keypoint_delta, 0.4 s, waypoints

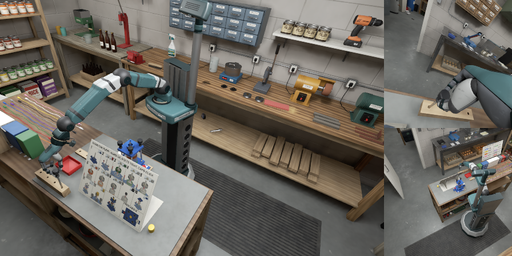R -587 825 653, 12 98 -15, -78 0 -63, 13, tips 15 26 125, 15 65 126, 7 44 74. Base. Camera 1008, 6 61 79, 100 -9 0

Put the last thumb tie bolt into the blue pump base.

R500494500490499491510500508t501511497i502490496m500500495
